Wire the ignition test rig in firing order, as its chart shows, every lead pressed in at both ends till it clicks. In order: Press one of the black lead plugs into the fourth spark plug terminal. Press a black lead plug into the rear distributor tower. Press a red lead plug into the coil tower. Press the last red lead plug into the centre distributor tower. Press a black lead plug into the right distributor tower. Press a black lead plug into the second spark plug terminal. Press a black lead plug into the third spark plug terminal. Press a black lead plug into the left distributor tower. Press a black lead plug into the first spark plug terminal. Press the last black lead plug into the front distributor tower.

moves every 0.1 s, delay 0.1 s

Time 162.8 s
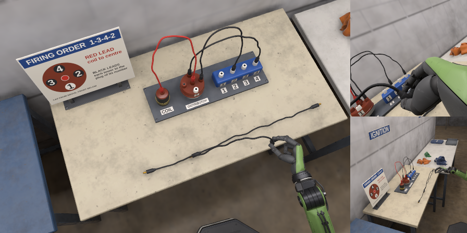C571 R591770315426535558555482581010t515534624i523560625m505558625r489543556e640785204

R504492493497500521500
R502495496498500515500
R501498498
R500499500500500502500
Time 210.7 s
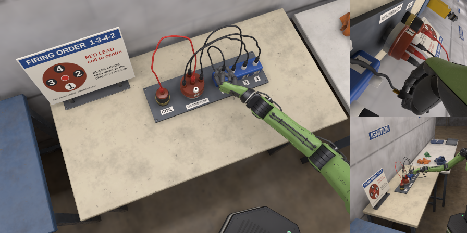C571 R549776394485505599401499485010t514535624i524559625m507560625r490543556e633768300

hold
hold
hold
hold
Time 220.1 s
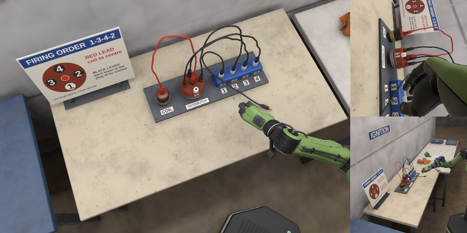C571 R572775349513576564411480542023t515527624i524566625m506566625r490540566e656766297

R511498487487520508500
R511499489489518507500
R510500491491516506500
R507500494494511504500
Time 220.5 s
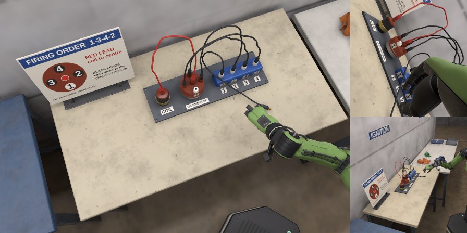C571 R577775343518588544429480568023t515527624i524566625m506566625r490540566e652768296

R503500497497505501500
hold
hold
R500499501500500500500
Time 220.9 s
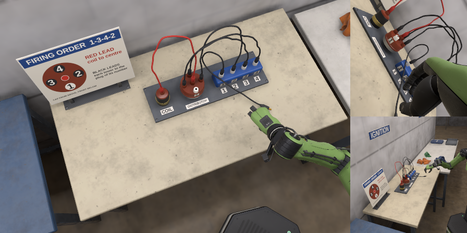C571 R579775341519591537437482576023t515527624i524566625m506566625r490540566e651768296

B505500503
R500500500 B516500510
B531501520
R495502502 B544501530
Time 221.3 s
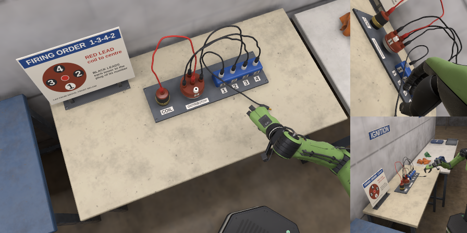C571 R576775341518591538437481575023t515527624i524566625m506566625r490540566e648768298

B555502536
B562502540
R499500499 B565502543
B563502541
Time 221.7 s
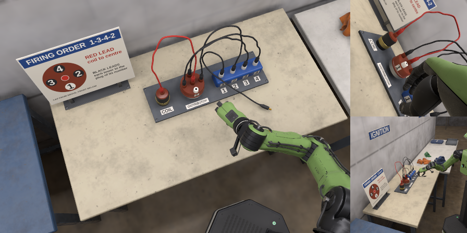C571 R543775347515591539430482569023t515527624i524566625m506566625r490540566e620768310

B558502539
B549502533
B537501524
B522501513
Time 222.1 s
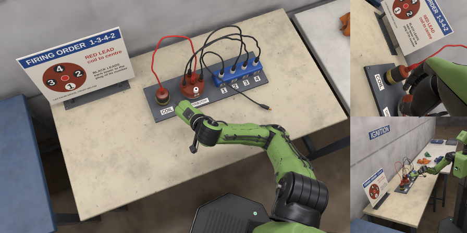C571 R506776348511591540422482561023t515527624i524566625m506566625r490540566e586768320

R505498499 B508500502
B500500491
B499500477
R501500500 B500500463
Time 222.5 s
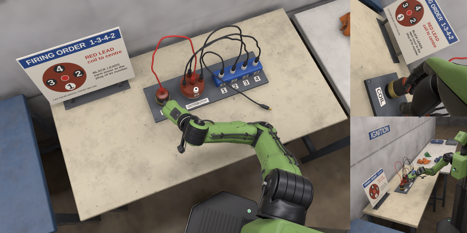C571 R499775349510591541422482559023t515527624i524566625m506566625r490540566e580768322

B500500450
B500500439
R502499500 B500500431
B500500425
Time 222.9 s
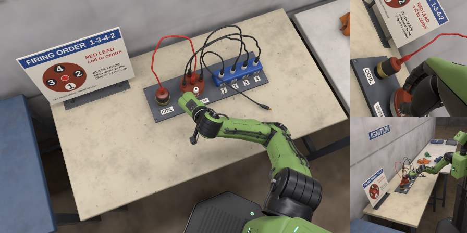C571 R517775358516591539430482569023t515527624i524566625m506566625r490540566e593768320

R501500500500500500500 B500500421
B500500419
B500500421
B500500425
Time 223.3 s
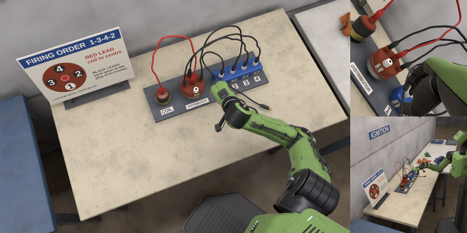C571 R548775368524591535447482583023t515527624i524566625m506566625r490540566e615768315

B500500431
B500500440
B500500451
R499499500 B500500464
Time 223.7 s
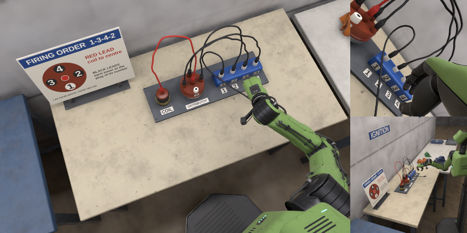C571 R578775370530591530464482592023t515527624i524566625m506566625r490540566e632768305

B500500477
R499499500
R498500500
hold
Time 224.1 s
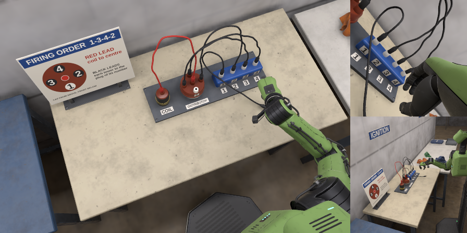C571 R589775370532591527471482594023t515527624i524566625m506566625r490540566e638768301

hold
hold
hold
R502499499500503502500
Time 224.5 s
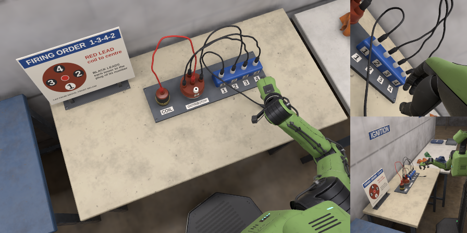C571 R589775370532591527471482594023t515527624i524566625m506566625r490540566e638768301

R504498498500506504500
R506498497500509505500
R507498497499510506500
R508499497499512506500
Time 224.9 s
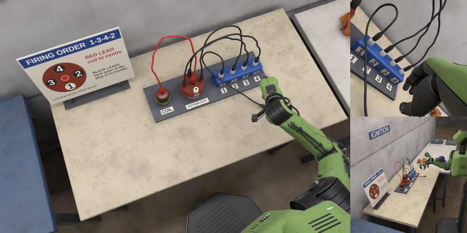C571 R590775369529592524481481596023t515527624i524566625m506566625r490540566e639767301

R508499496499513507500
R509499496499514508500
R509500495500515508500
R510502495499516508500
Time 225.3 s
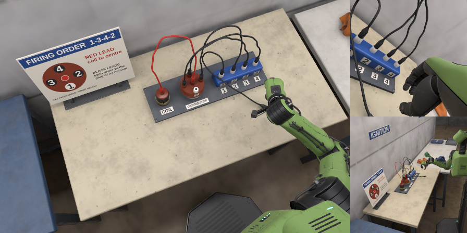C571 R593775367524595518501481598023t515527624i524566625m506566625r490540566e640766302

R509504495499516507500
R508506497499515506500
R508508497498514506500
R507511497498513505500
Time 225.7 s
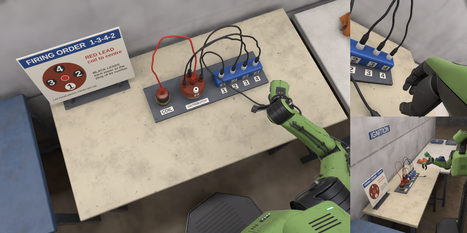C571 R597777365517598513524483595023t515527624i524566625m506566625r490540566e641766302

R505514497497511504500
R504517498496508503500
R502517499496506502500
R501512500497503501500
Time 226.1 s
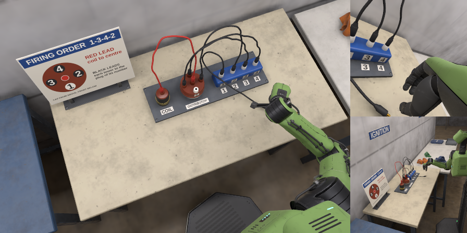C571 R598783364513599506539489592023t515527624i524566625m506566625r490540566e640767301

hold
hold
R500499500500500500500
R500501500
R499508501498501501500
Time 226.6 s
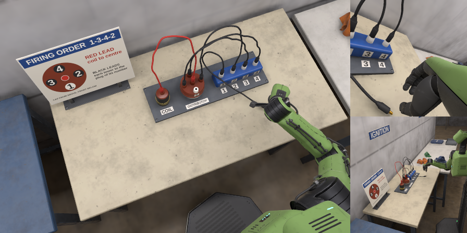C571 R599785364513599504541491591023t515527624i524566625m506566625r490540566e639768300

R498517503497502501500
R497524504496502502500
R497528504496502502500
R498530502496501503500
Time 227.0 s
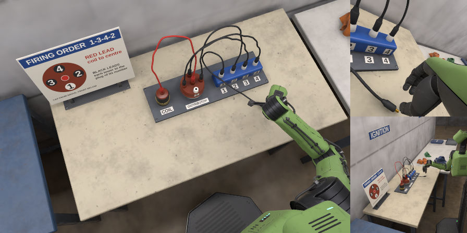C571 R598792365511599499543496590023t515527624i524566625m506566625r490540566e637770299

R499529501497501503500
R499526500
R500522500499500503500
R500517500500500502500
